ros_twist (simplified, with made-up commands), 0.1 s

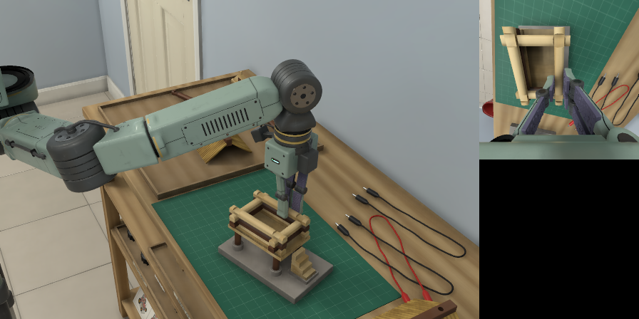R 631 -455 117, 0 0 -100, 95 32 0, 13. Base. Camera 159 -1139 779, 39 73 -56, 88 -47 1

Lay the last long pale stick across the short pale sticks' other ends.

twist: {linear: {x: 0.000, y: 0.000, z: 0.000}, angular: {x: -0.04, y: 0.01, z: 0.04}}
gripper: {position: 0.032}
cmd_vel: {linear: {x: 0.000, y: 0.000}, angular: {z: 0.00}}
